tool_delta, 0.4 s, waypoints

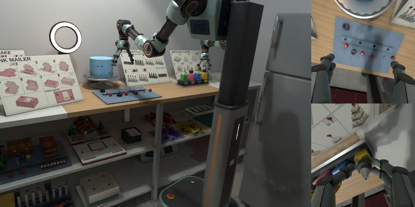R 440 342 1987, 5 100 -6, 99 -4 10, 39, tips 0 -29 145, 12 27 147, -12 27 147. L -198 246 1525, 0 100 0, 73 0 69, 126, tips 0 75 145, 12 -74 147, -12 -74 147. Base. Camera 466, 2 32 95, 100 -6 0

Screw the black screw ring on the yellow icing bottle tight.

R497501500494504412501t500500500i500501500m500501500 L500500500 B500500500
